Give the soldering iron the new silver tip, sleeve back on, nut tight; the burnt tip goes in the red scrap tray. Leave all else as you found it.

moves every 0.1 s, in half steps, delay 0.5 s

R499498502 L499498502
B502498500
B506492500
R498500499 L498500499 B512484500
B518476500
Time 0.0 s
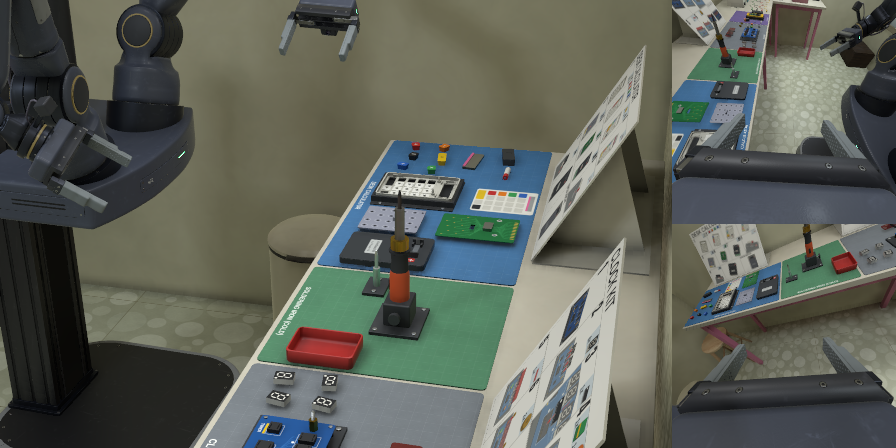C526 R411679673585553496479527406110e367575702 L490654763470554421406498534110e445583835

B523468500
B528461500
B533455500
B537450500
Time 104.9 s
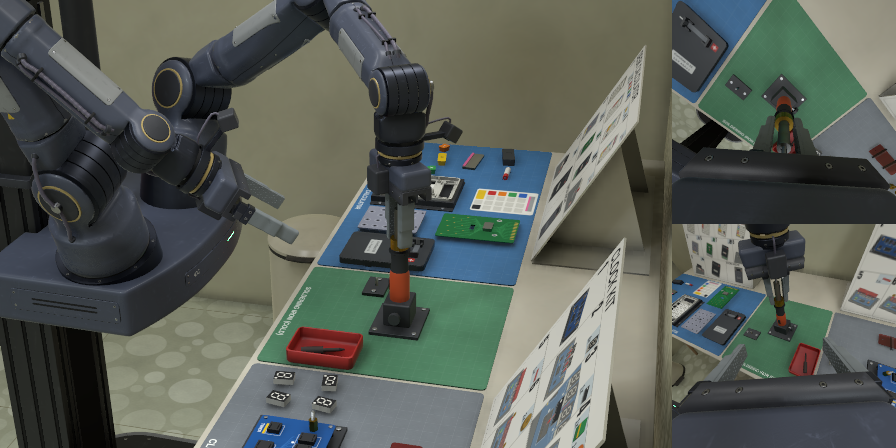C526 R483667610579559516519500402110e380578608 L523682620500600500519500402025e501609694

L497500500
hold
hold
hold
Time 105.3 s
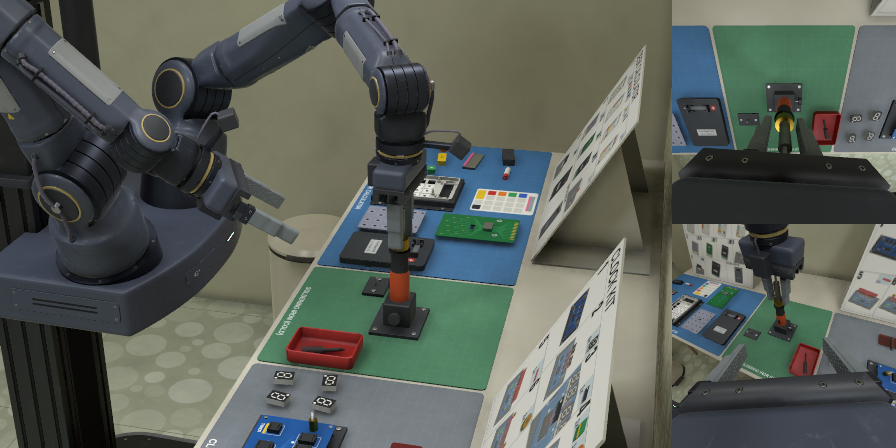C526 R483667610579559516519500402110e380578608 L524682620500600500453500412035e503612695

L498498503
hold
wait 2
L499498502500476500500
L499498502500448500500
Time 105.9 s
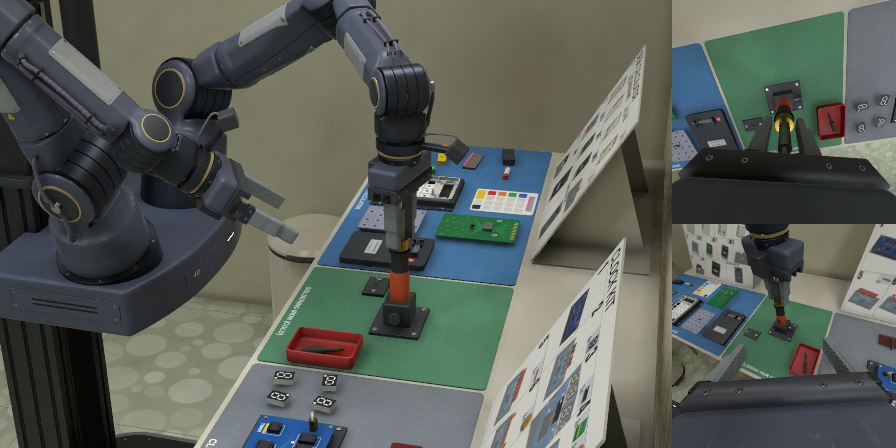C526 R483667610579559516519500402110e380578608 L523682620500600500448500415033e503612695

L499498502500416500500
L499498502500396500500
L499498502500386500500e487488494
L499498502500384500500
L498498503500382500500
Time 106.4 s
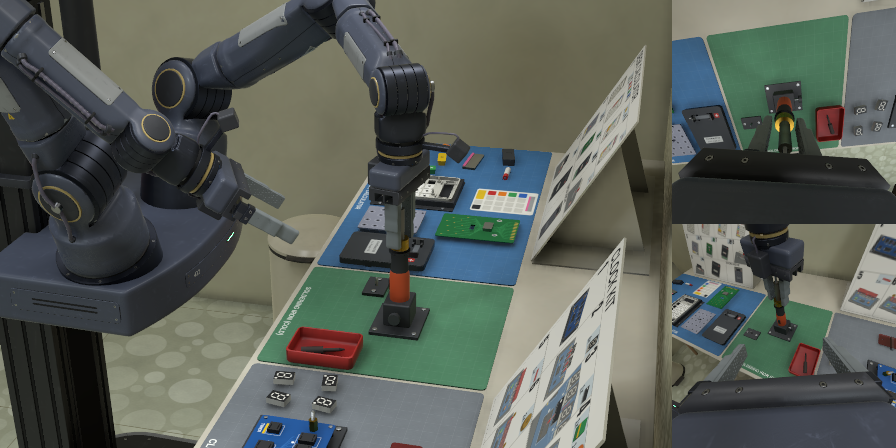C526 R483667610579559516519500402110e380578608 L523682620500600500458500409033e503612695

L499498502500382500500
L499498502500384500500
L499498502500384500500
L498498503500382500500
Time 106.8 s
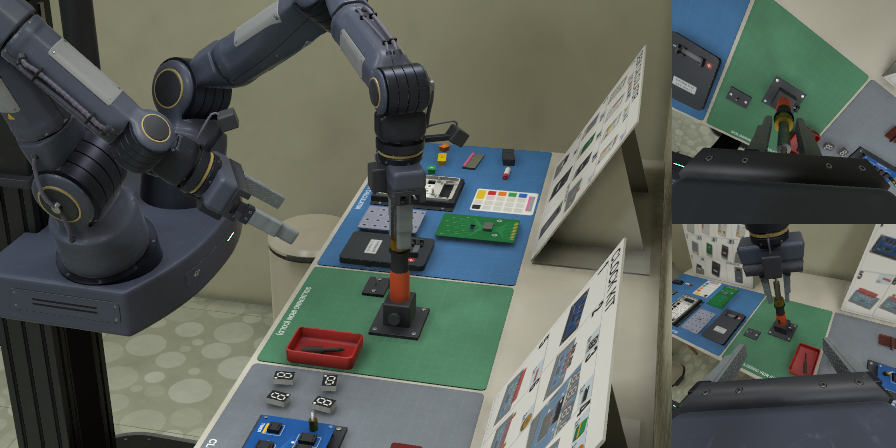C526 R483667610579559516519500402110e380579608 L523682620500600500538500408033e500608693

L498498503500384500500
L499498502500384500500
L499498502500384500500
L499498502500384500500
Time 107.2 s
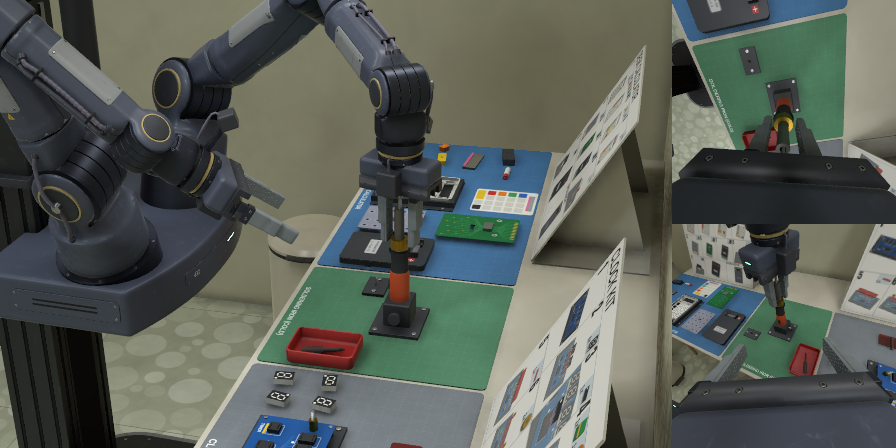C526 R483667610579559516519500402110e380579608 L523682620500600500590500457033e497605692

L499498502500384500500
L499498502500384500500e484492489
L498498503500382500500
L499498504498384499500
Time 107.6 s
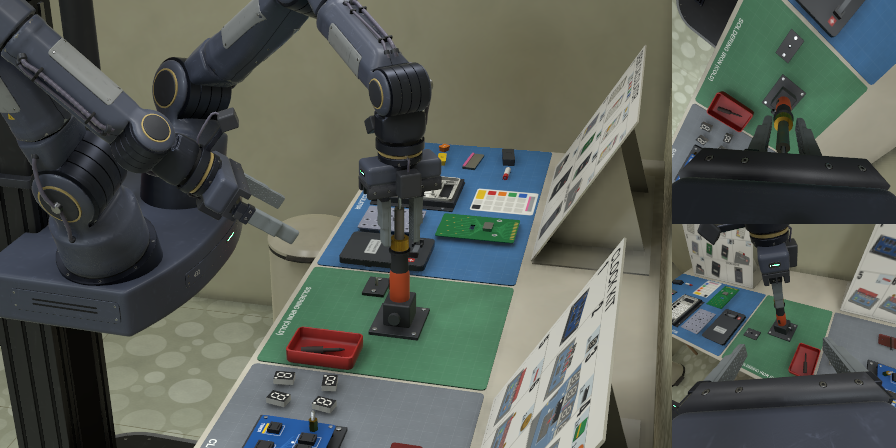C526 R483667610579559516519500402110e380579608 L523682620500600500588500548033e491602688

L499498502498384499500
L499498502500384500500
L499500502500386500500
L499500502500386500500
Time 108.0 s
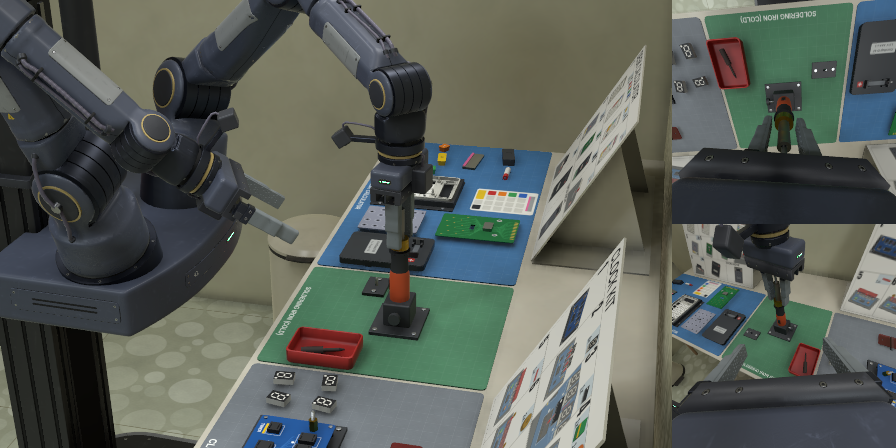C526 R483667610579559516519500402110e380578608 L523682620500600500534500594033e488600686

L498498503500382500500
L498498503500382500500
L499498502500390500466
L499498502500406500500
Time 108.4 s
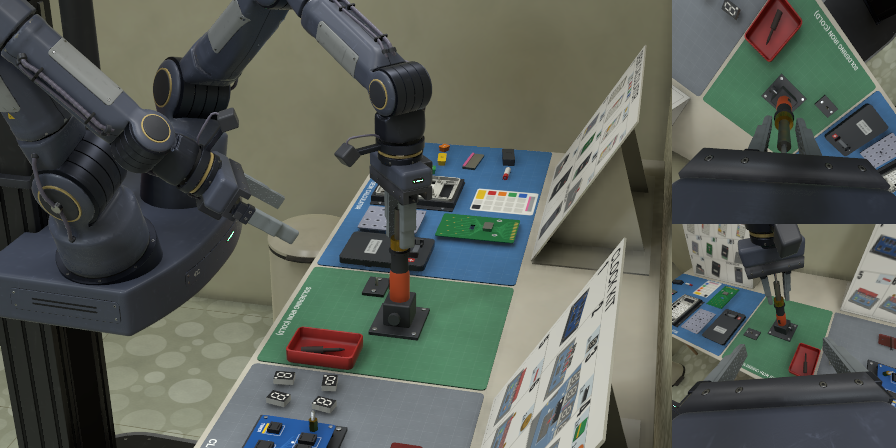C526 R483667610579559516519500402110e380578608 L523682620500600500453500588033e483598683

L500498503498430499500
L498498503498462499500
L498498503
L500498503
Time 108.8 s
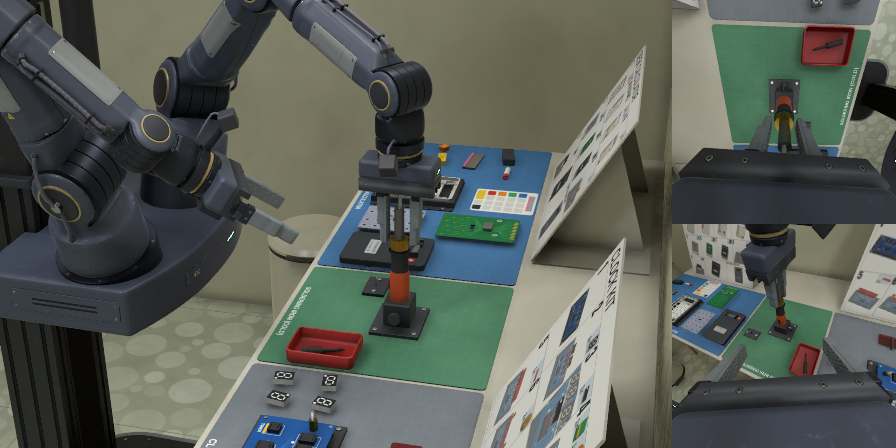C526 R483667610579559516519500402110e380578608 L523682620500600500401500515033e476597677

hold
hold
hold
L500498503500532500500
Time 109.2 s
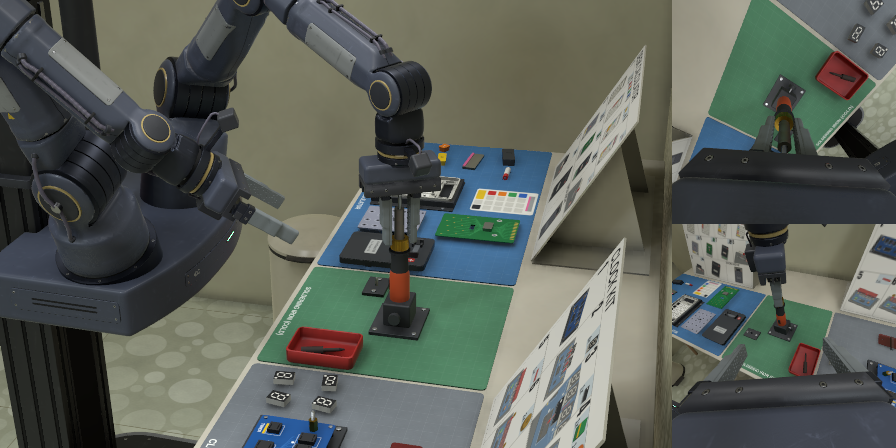C526 R483667610579559516519500402110e380578608 L523682620500600499402500481026e474597676

L500498503500566500500
L500498503500594500500
L500498503500608500500
L500498503500614500500
L500498503500616500500
L499498502500616500500e530508523
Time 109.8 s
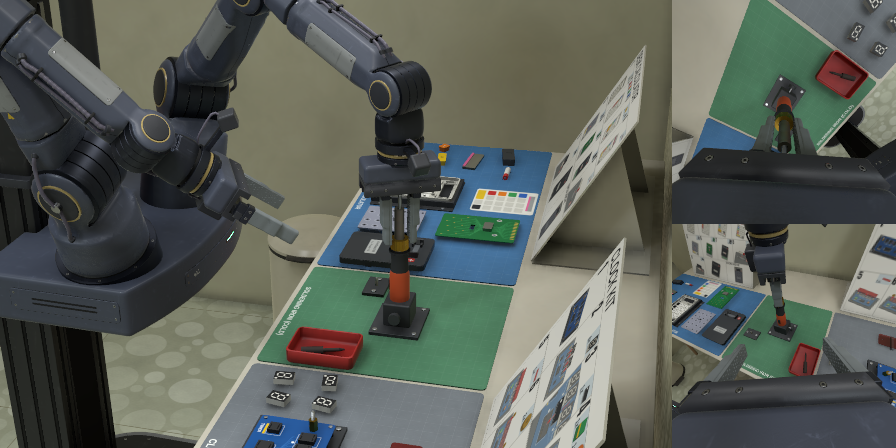C526 R483667610579559516519500402110e380578608 L523682620500600500400500497026e476597677

L499498502500618500500
L499498502500616500500
L499498502500616500500
L500498503500618500500
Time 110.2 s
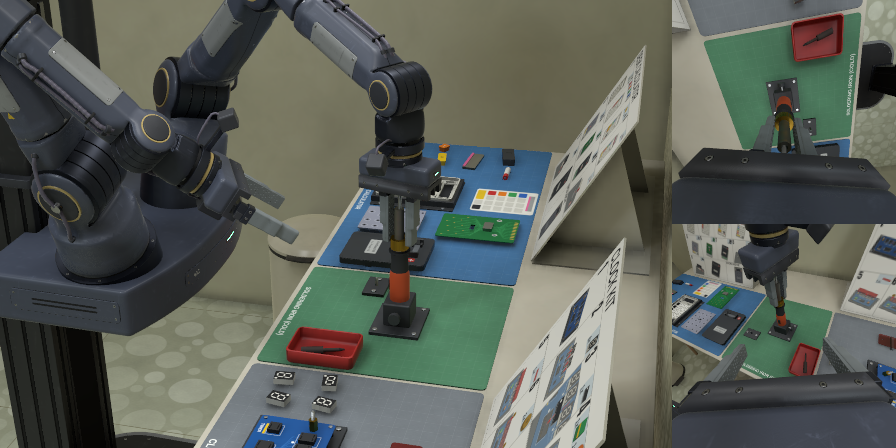C526 R483667610579559516519500402110e380578608 L523682620500600500419500559026e479598680

L500498503500618500500
L499498504500616500500
L499498504500616500500
L499498504500616500500
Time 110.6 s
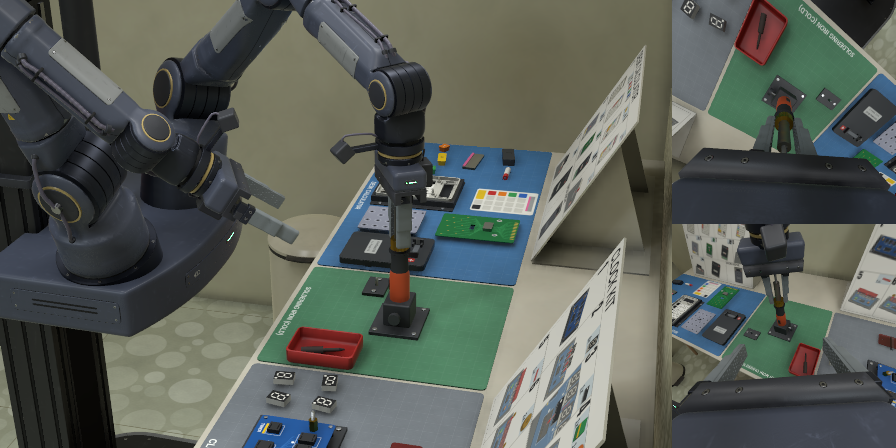C526 R483667610579559516519500402110e380579608 L523682620500600500488500599026e485599684

L499498504500616500500
L500498503500618500500
L500498503500618500500
L500498503500618500500
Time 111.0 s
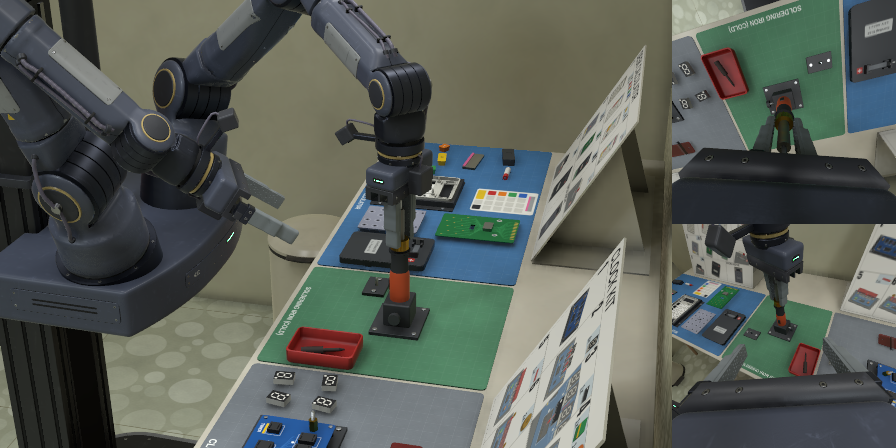C526 R483667610579559516519500402110e380579608 L523682620500600500574500568026e490601688

L500498503500618500500
L500498503500616500500
L500498503500614500500
L500498503500618500500e524522512
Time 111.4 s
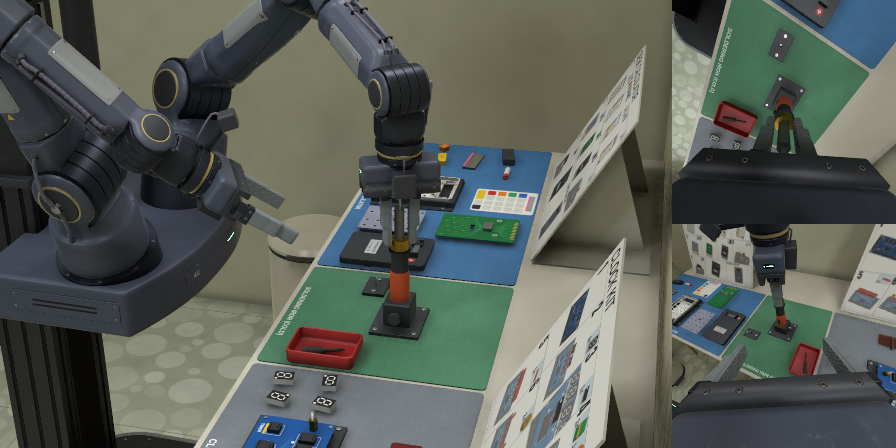C526 R483667610579559516519500402110e380579608 L523682620500600500600500491026e495604691

L500498503500618500500
L500498503500618500500
L496500502500462500500
hold
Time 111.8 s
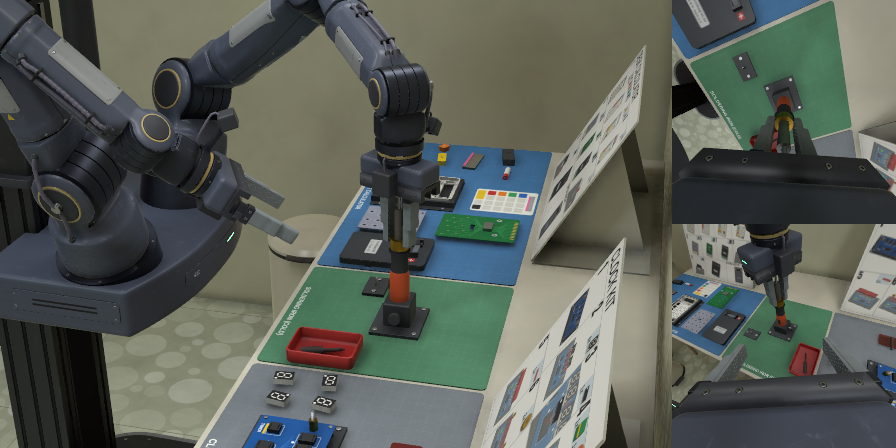C526 R483667610579559516519500402110e380579608 L523682620500600500560500420026e499607693

hold
hold
hold
L496500502500500500520
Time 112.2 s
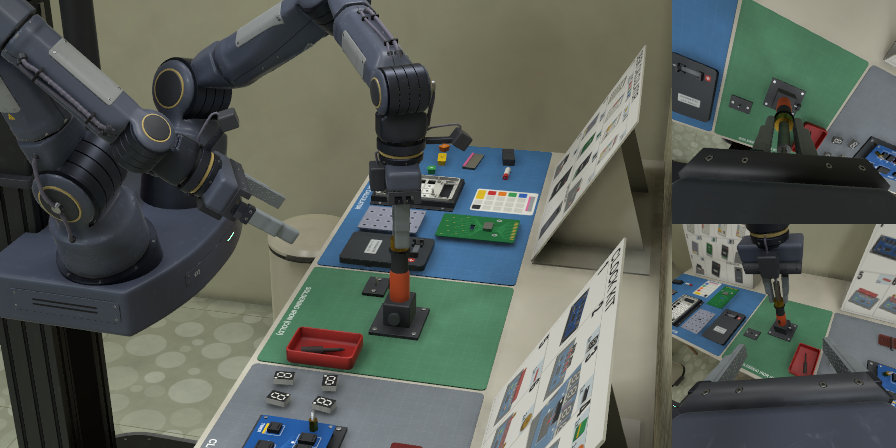C526 R483667610579559516519500402110e380578608 L524682620500600500488500401026e501610694

hold
hold
hold
hold
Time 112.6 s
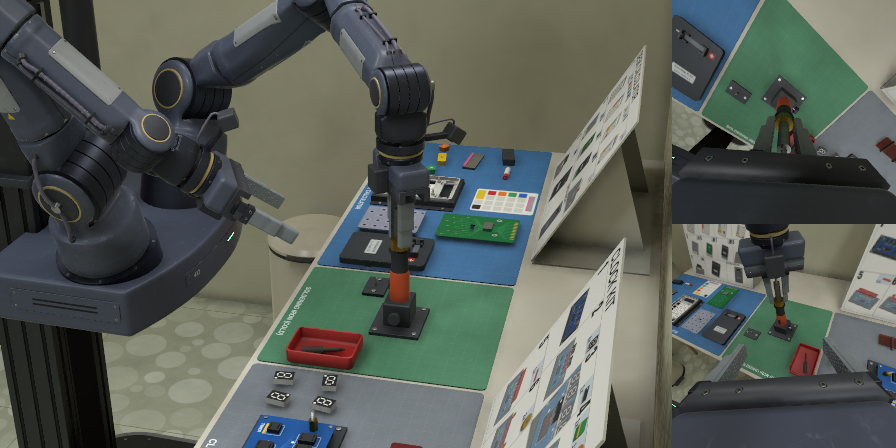C526 R483667610579559516519500402110e380578608 L523682620500600500530500405025e500608694

L500498503
L500490503500500500540
L499474502500500500540
L497450500500500500540
L499424502500500500536
L499406504498500499500
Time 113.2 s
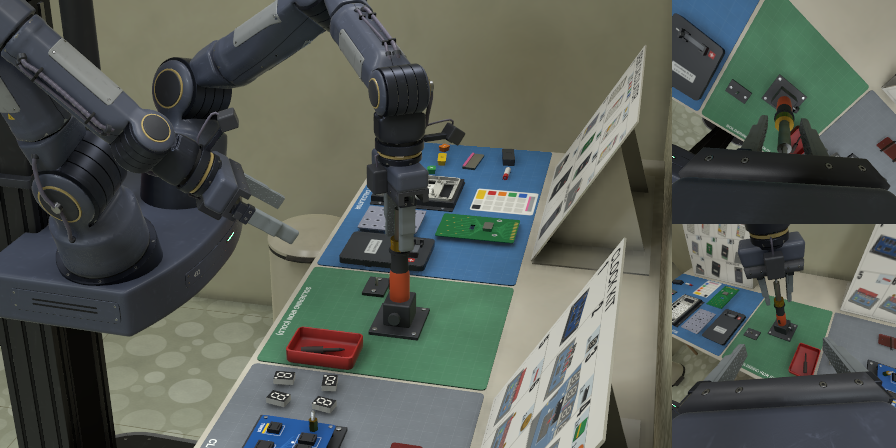C526 R483667610579559516519500402110e380579608 L523682620500600500530500405045e500608694

L499398512496500495500
L503414524492500487500
L509442540483500479500
L511474554480500473500
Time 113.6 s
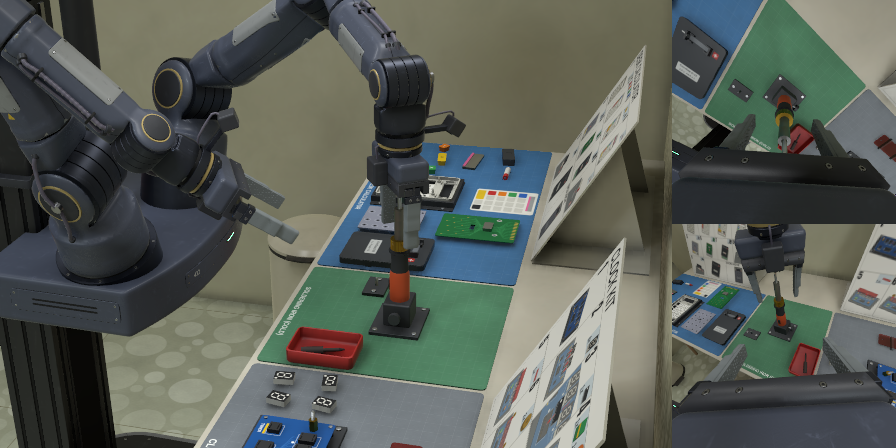C526 R483667610579559516519500402110e380579608 L523678620500600500530500405088e499607694

L512490560478500472500
L511496557478500472500
L511498557476500471500
L511498557477500470500
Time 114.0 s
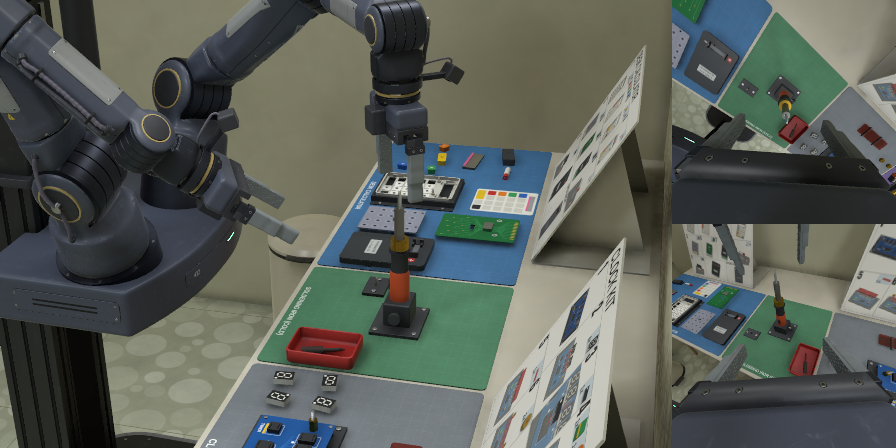C526 R483667610579559516519500402110e380578608 L524657623506600496530494405109e493597702

L510498558477500470500
L510498556478500472500
L511498554480500473500
L508498545483500479500
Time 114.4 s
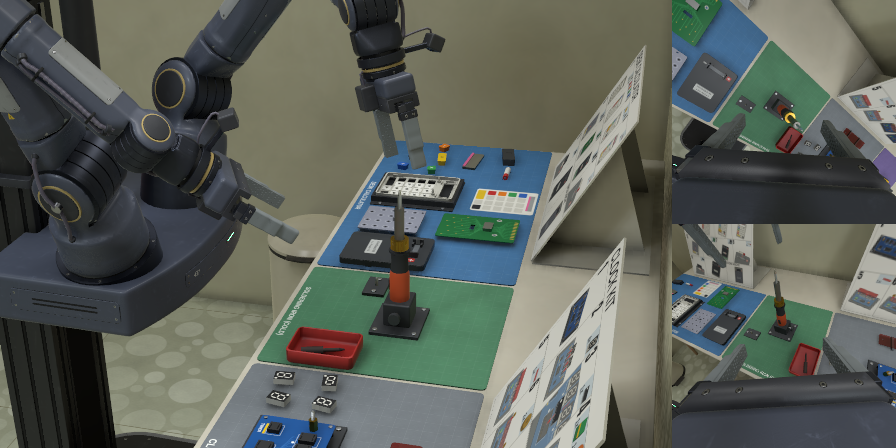C526 R483667610579559516519500402110e380578608 L527655635526594480527473407109e486587722

L504498529489500485500
L502498518494500491500
hold
L498500503
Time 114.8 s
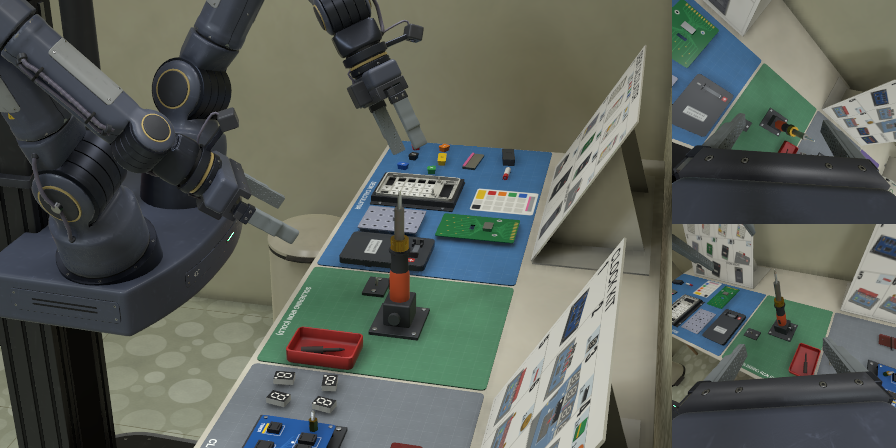C526 R483667610579559516519500402110e380578608 L529655646545582465519453414109e473581737

L499500502500500500500
hold
hold
hold
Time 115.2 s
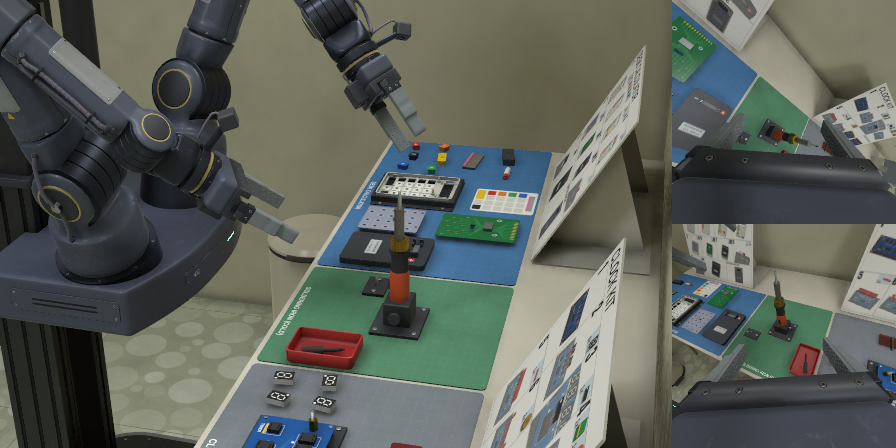C526 R483667610579559516519500402110e380578608 L530655652553575459513445417109e469579740

hold
hold
hold
hold
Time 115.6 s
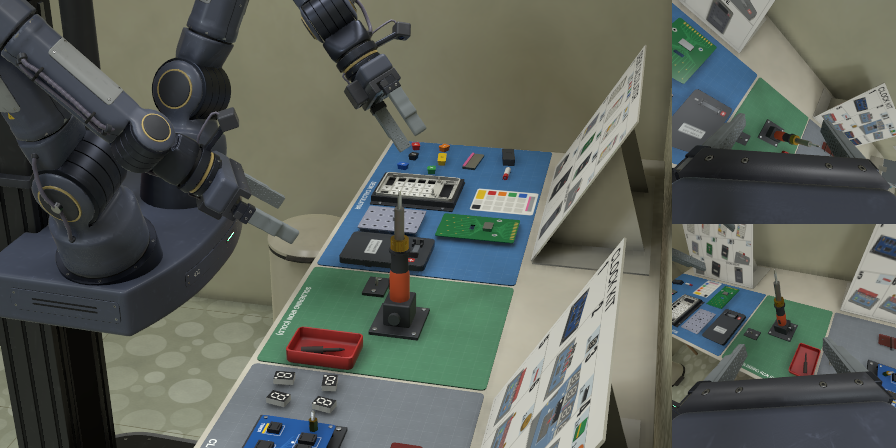C526 R483667610579559516519500402110e380578608 L530655652553575459513445417109e469579740

hold
hold
hold
hold
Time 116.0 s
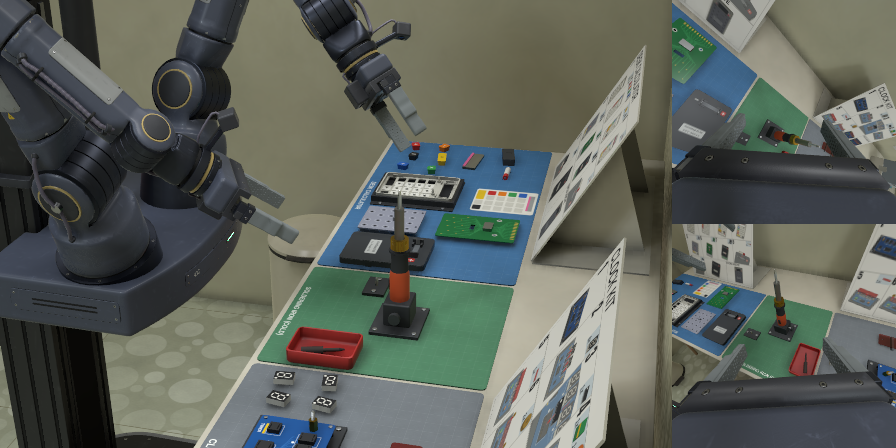C526 R483667610579559516519500402110e380578608 L530655652553575459513445417109e469579740

done
